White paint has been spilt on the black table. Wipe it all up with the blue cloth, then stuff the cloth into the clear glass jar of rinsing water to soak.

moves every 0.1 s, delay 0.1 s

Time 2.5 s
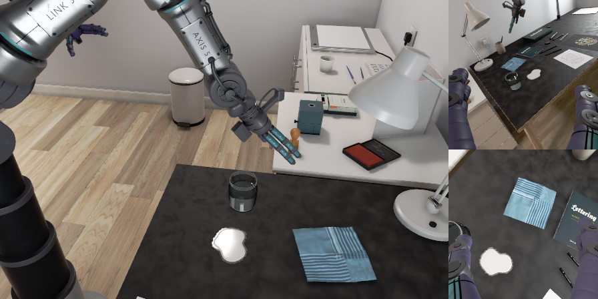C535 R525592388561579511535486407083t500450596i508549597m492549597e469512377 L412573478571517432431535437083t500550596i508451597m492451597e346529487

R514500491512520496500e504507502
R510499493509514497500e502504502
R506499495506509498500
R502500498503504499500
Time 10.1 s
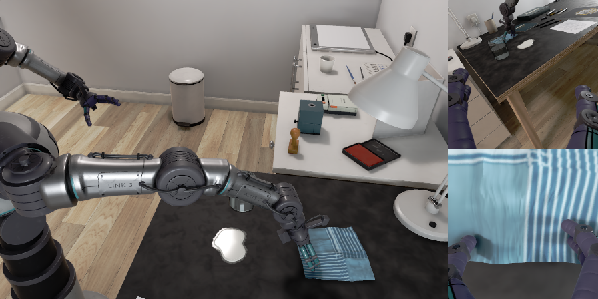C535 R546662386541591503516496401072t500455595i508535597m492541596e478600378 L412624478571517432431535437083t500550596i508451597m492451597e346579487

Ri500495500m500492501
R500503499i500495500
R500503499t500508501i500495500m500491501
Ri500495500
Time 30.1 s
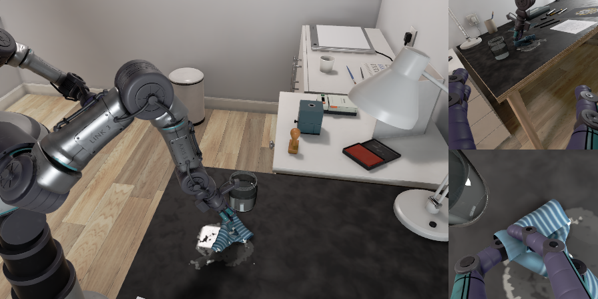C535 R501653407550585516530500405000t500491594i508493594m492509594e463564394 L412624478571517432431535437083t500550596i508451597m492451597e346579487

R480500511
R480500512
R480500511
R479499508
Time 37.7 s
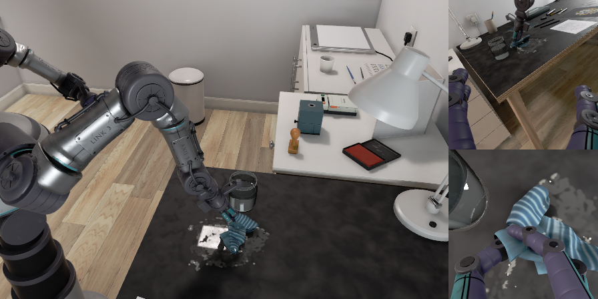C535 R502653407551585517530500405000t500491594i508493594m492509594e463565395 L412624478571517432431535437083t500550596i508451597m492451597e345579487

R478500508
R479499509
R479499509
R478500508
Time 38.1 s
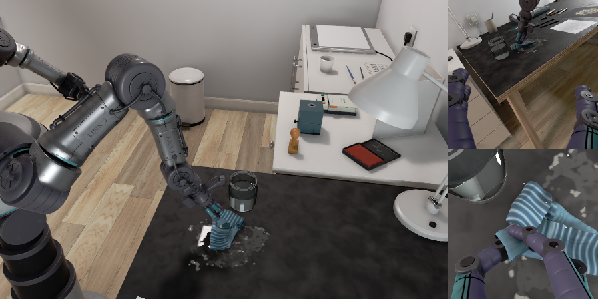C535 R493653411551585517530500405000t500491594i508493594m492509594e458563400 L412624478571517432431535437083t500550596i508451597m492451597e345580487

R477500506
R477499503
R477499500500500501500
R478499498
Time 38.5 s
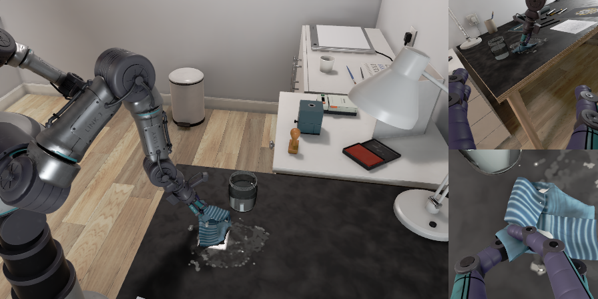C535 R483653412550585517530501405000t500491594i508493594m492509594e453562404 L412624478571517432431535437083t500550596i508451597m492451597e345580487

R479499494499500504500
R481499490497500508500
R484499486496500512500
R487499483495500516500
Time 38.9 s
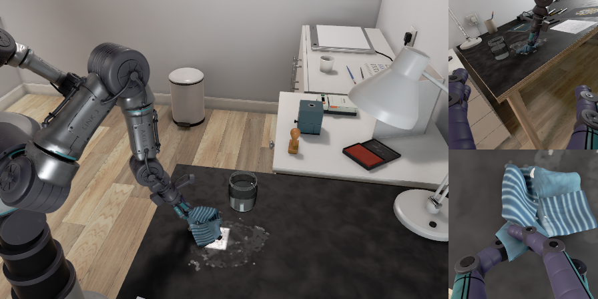C535 R475653408541590514530500405000t500491594i508493594m492509594e452559402 L412624478571517432431535437083t500550596i508451597m492451597e345580487

R490499480495500517500
R493499479495500516500
R495500478496500513500
R497500477497500509500
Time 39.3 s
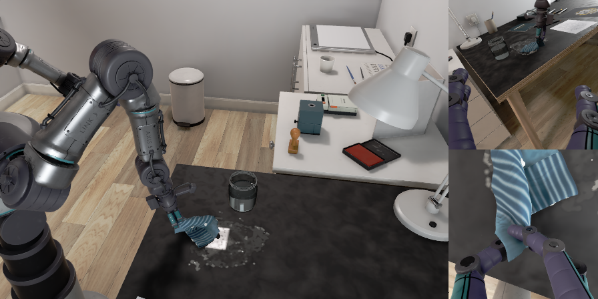C535 R471653400520598507530501405000t500491594i508493594m492509594e456556393 L412624478571517432431535437083t500550596i508451597m492451597e345580487

R499500476497500507500
R501499477498500506500
R503499477498500506500
R504500477498500505500
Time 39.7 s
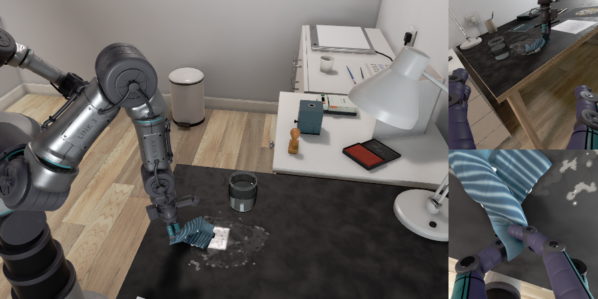C535 R471653390510599504530501405000t500491594i508494594m492509594e460555385 L412624478571517432431535437083t500550596i508451597m492451597e345580487

R507500478499500501500
R509500479501500497500
R512499481502500495500
R514500482502500493500
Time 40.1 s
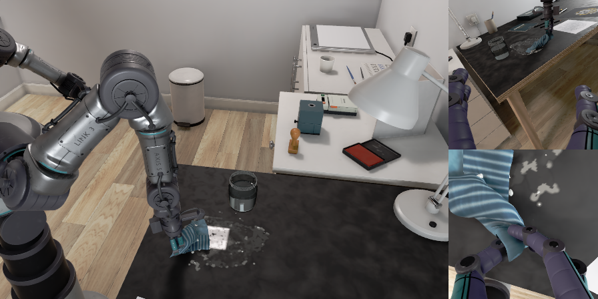C535 R475653381512599504530501405000t500491594i508494594m492509594e463555376 L412624478571517432431535437083t500550596i508451597m492451597e345580487

R517500485502500491500
R519500488503500489500
R520499492504500487500
R521500495505500485500e505506487
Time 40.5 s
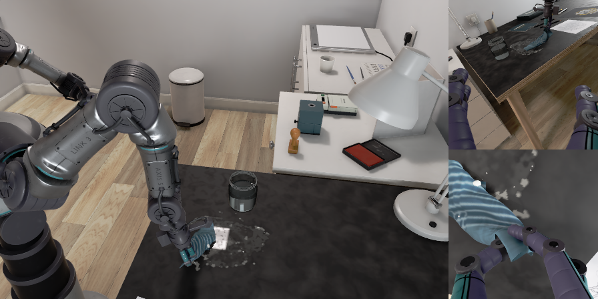C535 R483653376527596509530500405000t500491594i508493594m492509594e465557368 L412624478571517432431535437083t500550596i508451597m492451597e345580487

R522500497505500484500
R521500499505500485500
R518500499504500488500
R514500499503500490500
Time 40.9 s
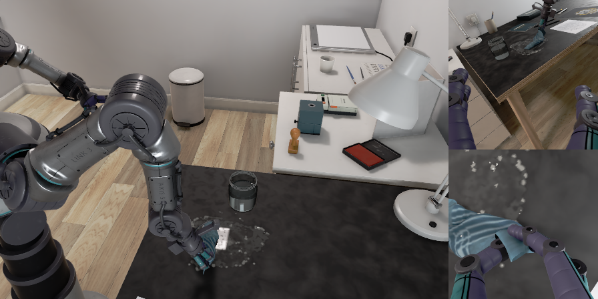C535 R492653375546587515530501405000t500491594i508493594m492509594e467560363 L412624478571517432431535437083t500550596i508451597m492451597e345580487

R508500499
hold
R500500500
hold
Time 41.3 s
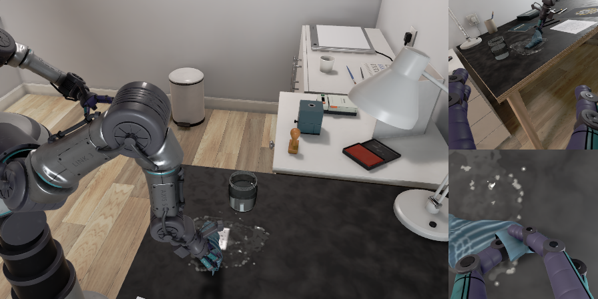C535 R494653375550585516531500405000t500491594i508493594m492509594e468561362 L412624478571517432431535437083t500550596i508451597m492451597e345580487

hold
hold
hold
hold
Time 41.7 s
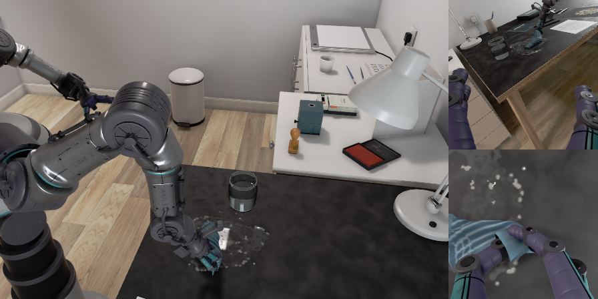C535 R494653375550585516531500405000t500491594i508493594m492509594e468561362 L412624478571517432431535437083t500550596i508451597m492451597e345580487

R506500499
R512500498
R518500497
R522500497
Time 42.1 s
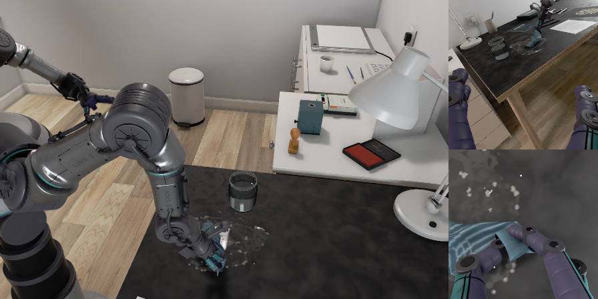C535 R499653374550585516530500405000t500491594i508493594m492509594e468562361 L412624478571517432431535437083t500550596i508451597m492451597e345580487

R525500498
R526501499
R526501501
R526500505
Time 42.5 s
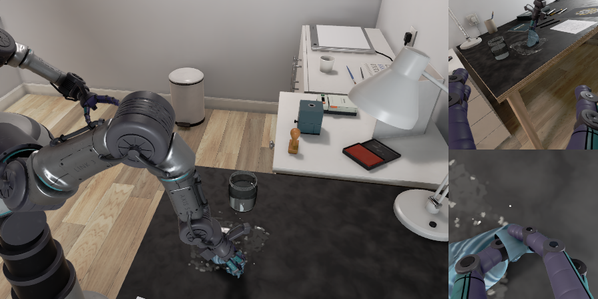C535 R510653374550585516531500405000t500491594i508493594m492509594e470565360 L412624478571517432431535437083t500550596i508451597m492451597e345580487

R525500508
R525499510
R524499513
R523500515
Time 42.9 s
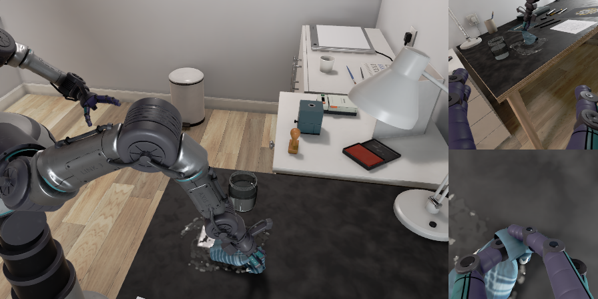C535 R520653378550585516531500405000t500491594i508493594m492509594e472569363 L412624478571517432431535437083t500550596i508451597m492451597e345580487

R521500517
R519500519
R517499521
R515499522500500499500
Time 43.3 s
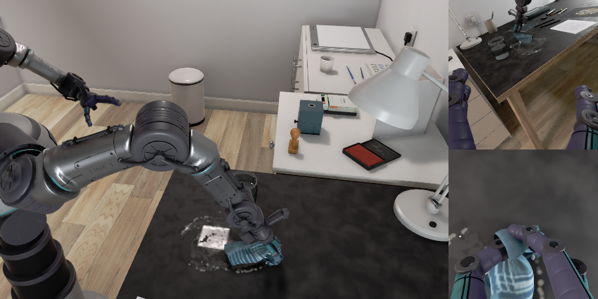C535 R529653386550585516530500405000t500491594i508493594m492509594e474573370 L412624478571517432431535437083t500550596i508451597m492451597e345580487

R514500523
R512500524
R507499525
R502499527
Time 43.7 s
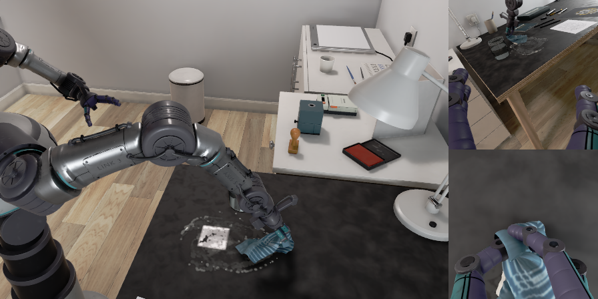C535 R533653396551585516530500405000t500491594i508493594m492509594e475577379 L412624478571517432431535437083t500550596i508451597m492451597e345580487

R497500527
R491500525
R484500518
R478499512
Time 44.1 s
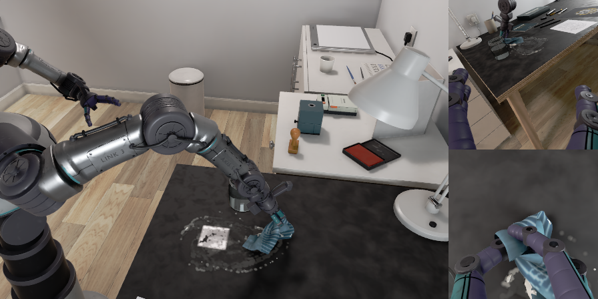C535 R530654406551585516530500405000t500491594i508493594m492509594e472576388 L412624478571517432431535437083t500550596i508451597m492451597e345580487

R475499505
R473500500
R473500497
R473499496
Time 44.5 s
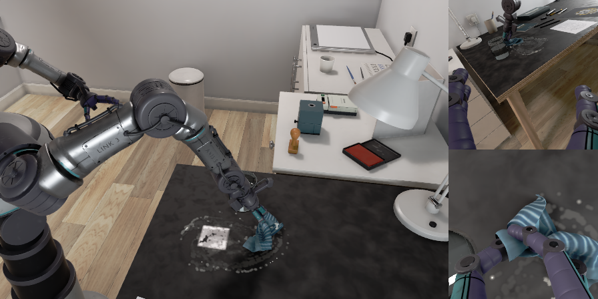C535 R519654407551584516530500405000t500491594i508493594m492509594e468571391 L412624478571517432431535437083t500550596i508451597m492451597e345580487

R472499497
R472500497
R473500500e490491510
R473500503e488493513
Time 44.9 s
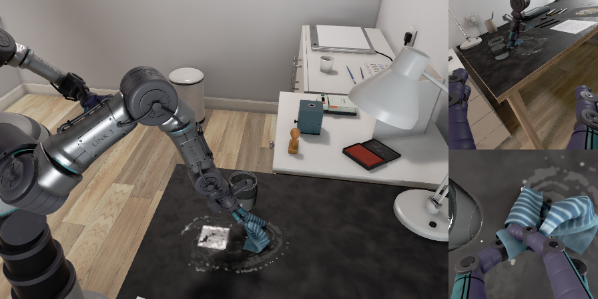C535 R507653407551584516530500405000t500491594i508493594m492509594e465566393 L412624478571517432431535437083t500550596i508451597m492451597e345580487

R474500506e487494514
R475500509
R475499512
R476499513
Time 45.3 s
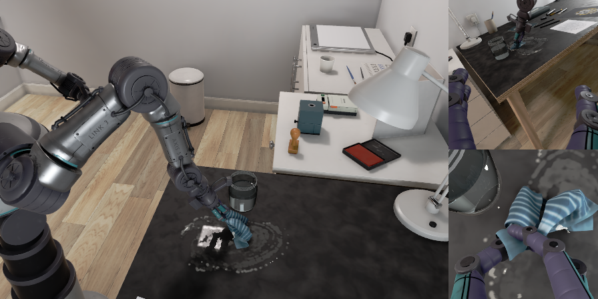C535 R496653410551584516530500405000t500491594i508493594m492509594e459564400 L412624478571517432431535437083t500550596i508451597m492451597e345580487

R476500513
R476500513
R475499512
R475499510500500501500
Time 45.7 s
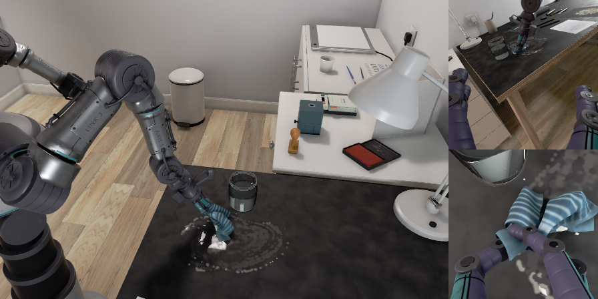C535 R486653416551584516530500405000t500491594i508493594m492509594e451563406 L412624478571517432431535437083t500550596i508451597m492451597e345580487

R474499506499500503500
R474499502498500505500
R474499497498500507500
R475499492497500510500
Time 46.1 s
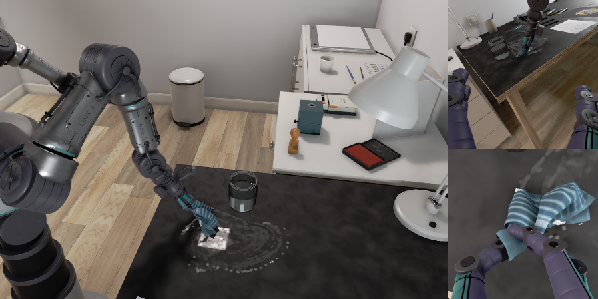C535 R475653417545588514530500405000t500491594i508493594m492509594e445561409 L412624478571517432431535437083t500550596i508451597m492451597e345580487

R479499486496500513500
R483499482496500514500
R487499479495500515500
R490499476495500516500
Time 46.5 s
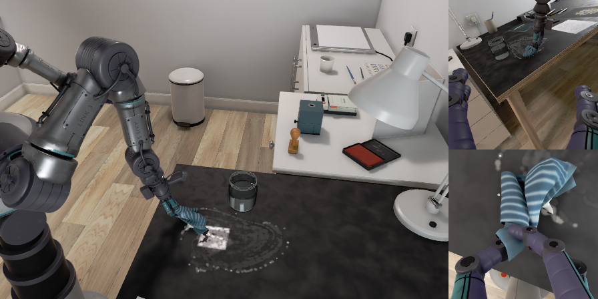C535 R467653410527596509530500405000t500491594i508494594m492509594e448557403 L412624478571517432431535437083t500550596i508451597m492451597e345580487

R493500474495500517500
R497500473495500515500
R501500473496500511500
R503499473498500507500
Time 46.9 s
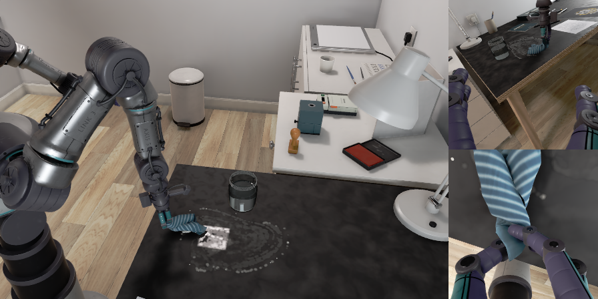C535 R465653398506600502530500405000t500491594i508494595m492509594e455555393 L412624478571517432431535437083t500550596i508451597m492451597e345580487

R505499473498500505500
R506500473498500504500
R509500474
R511500475500500500500
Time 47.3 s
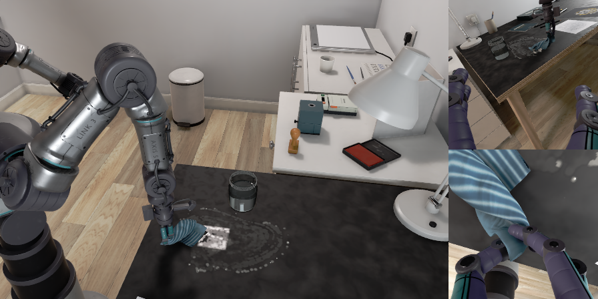C535 R467653387500600500530500405000t500492594i508494595m492509594e460555384 L412624478571517432431535437083t500550596i508451597m492451597e345580487

R514500477501500496500
R516500478502500493500
R518500480503500491500
R519499482503500490500
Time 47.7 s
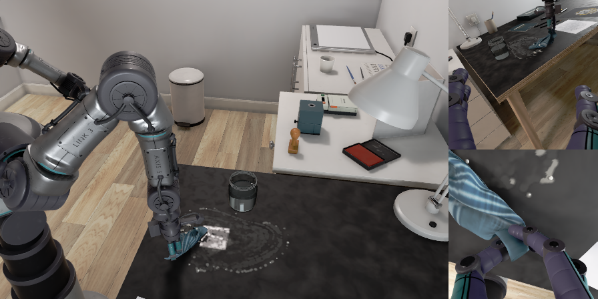C535 R475653377510599504530500405000t500491594i508494595m492509594e463555374 L412624478571517432431535437083t500550596i508451597m492451597e345580487

R520499486504500487500
R521500491505500484500e505504483
R522500495505500483500
R522500498505500483500
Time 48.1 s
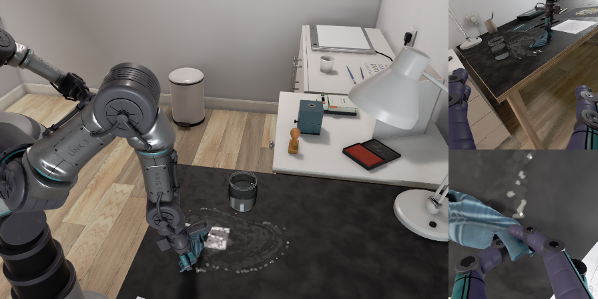C535 R483653373529595509530500405000t500491594i508494595m492509594e465557366 L412624478571517432431535437083t500550596i508451597m492451597e345579487

R522500501506500482500
R522500504506500483500
R522499508504500489500
R522498513501500495500
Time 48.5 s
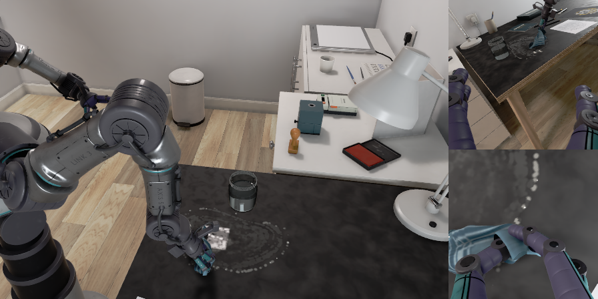C535 R493653375550585516530501405000t500491594i508494594m492509594e468561362 L412624478571517432431535437083t500550596i508451597m492451597e345580487

R521498516
R520498517
R516498514
R511498511
